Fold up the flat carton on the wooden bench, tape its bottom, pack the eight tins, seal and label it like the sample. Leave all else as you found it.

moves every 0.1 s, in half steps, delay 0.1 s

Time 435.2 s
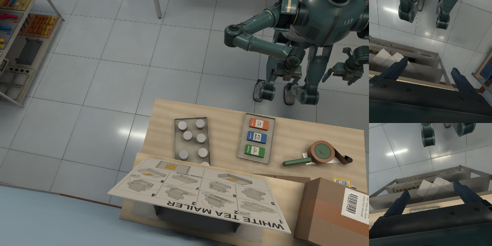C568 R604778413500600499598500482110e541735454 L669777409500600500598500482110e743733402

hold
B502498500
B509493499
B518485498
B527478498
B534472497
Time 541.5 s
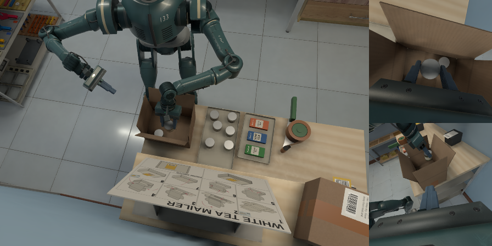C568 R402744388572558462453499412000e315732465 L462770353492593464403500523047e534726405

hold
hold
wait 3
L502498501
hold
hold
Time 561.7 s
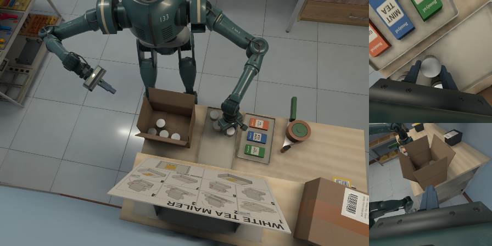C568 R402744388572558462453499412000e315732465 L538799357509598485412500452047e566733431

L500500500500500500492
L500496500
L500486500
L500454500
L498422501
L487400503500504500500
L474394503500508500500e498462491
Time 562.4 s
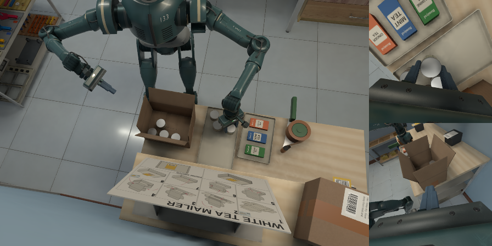C568 R402744388572558462453499412000e315732465 L538788357508598485412500452047e567730432

L455388504500514500500e492458483
L440386506500518500500
L427388509502522499500
L419392508502524499500
L406404511500526500500
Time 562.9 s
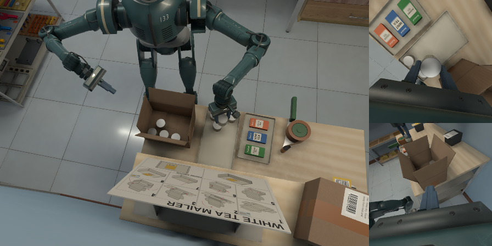C568 R402744388572558462453499412000e315732465 L524759358506598484406500465047e564720427

L397420513500528500500
L384444513500532500500
L375472510500534500500
L372508512500534500500
L376538511500534500500
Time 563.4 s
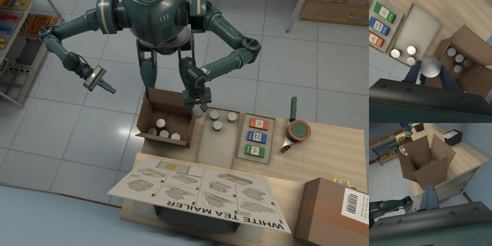C568 R402744388572558462453499412000e315732465 L494744361502598483400500492047e551713415

L387568510500532500500
L398586509499528502500
L410600508499526502500
L423598508500522500500e459538482
L453564505500514500500
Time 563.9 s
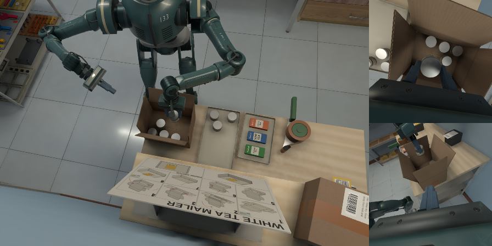C568 R402744388572558462453499412000e315732465 L467764363497599483402500518047e536720406

L483524501
hold
hold
hold
hold
L505542495
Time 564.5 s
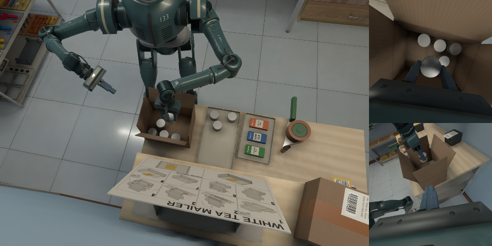C568 R402744388572558462453499412000e315732465 L463770364496599483403500522047e533723404

L510586493
L510602494
L505584497
L501568498
L501558498
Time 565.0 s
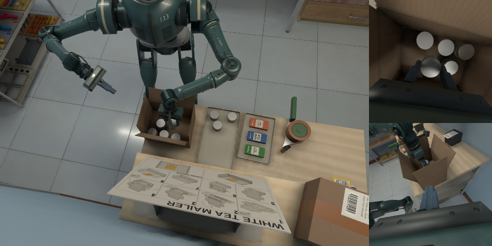C568 R402744388572558462453499412000e315732465 L465788363496599483403500522047e533732406

L500544500
L500532500500500500510
L500514500
hold
L500500500
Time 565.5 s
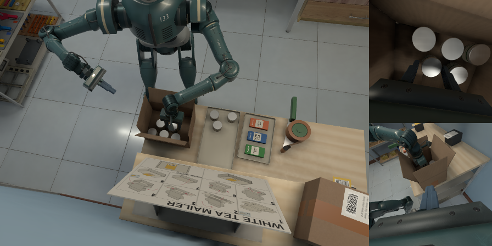C568 R402744388572558462453499412000e315732465 L465798363497599483403500523057e533737407

L500498500
L500486500
L500468500
L498440499
L498414501
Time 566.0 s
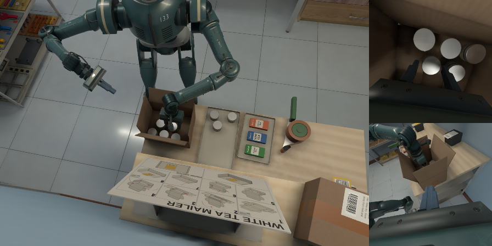C568 R402744388572558462453499412000e315732465 L465794363497599483403500522057e533735406

L497396503
L503388505502500501505
L515384504506500500500
L537382502511500497500
L562392503514500496500
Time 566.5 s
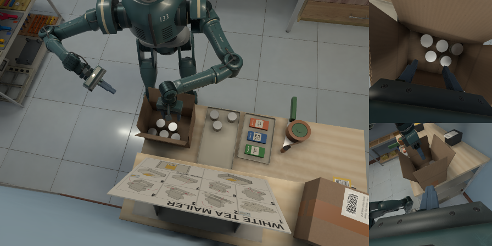C568 R402744388572558462453499412000e315732465 L467766363496599486403500522062e534723405

L584408503513500497500
L607438503513500497500e559458533
L622466501513500497500e567462542
L626500502514500496500
L622528501514500496500
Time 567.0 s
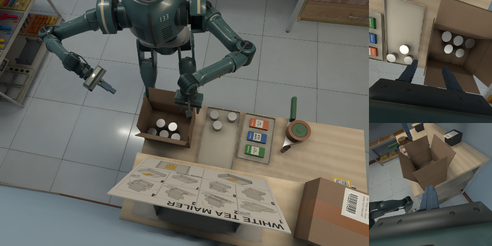C568 R402744388572558462453500412000e315732465 L492749364499600497403500522062e546712411

L610560500513500497500
L598580498513500497500
L579600501511500497500
L562614501509500496500
L544622500509500498500
